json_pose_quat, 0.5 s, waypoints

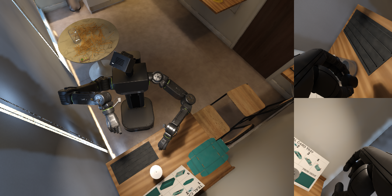R 501 -81 1364, 41 13 -90, 86 27 43, 15, tips 14 20 90, 14 59 92, 5 37 62, -8 34 55, -18 33 50. L 579 186 994, 28 17 -94, -51 86 0, 18, tips 12 -22 104, 20 -54 105, 5 -52 105, -8 -36 47, -18 -35 43. Base. Camera 714 48 2205, -42 5 -91, 13 99 0
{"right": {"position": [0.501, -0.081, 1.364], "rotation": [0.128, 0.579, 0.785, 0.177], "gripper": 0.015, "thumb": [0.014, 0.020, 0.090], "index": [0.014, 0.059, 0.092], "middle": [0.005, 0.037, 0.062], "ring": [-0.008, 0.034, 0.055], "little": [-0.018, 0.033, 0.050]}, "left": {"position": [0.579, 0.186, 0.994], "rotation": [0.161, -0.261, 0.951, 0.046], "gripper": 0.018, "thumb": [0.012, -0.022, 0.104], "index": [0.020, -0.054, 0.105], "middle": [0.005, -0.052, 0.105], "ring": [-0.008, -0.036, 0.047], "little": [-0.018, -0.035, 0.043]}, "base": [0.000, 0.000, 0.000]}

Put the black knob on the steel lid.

{"right": {"position": [0.501, -0.081, 1.363], "index": [0.014, 0.058, 0.092], "little": [-0.018, 0.034, 0.050]}, "left": {"position": [0.693, 0.130, 1.062], "rotation": [0.153, -0.450, 0.876, 0.081], "gripper": 0.003, "thumb": [0.014, -0.039, 0.099], "index": [0.019, -0.045, 0.102], "middle": [0.005, -0.045, 0.102], "ring": [-0.009, -0.036, 0.047], "little": [-0.018, -0.035, 0.042]}}
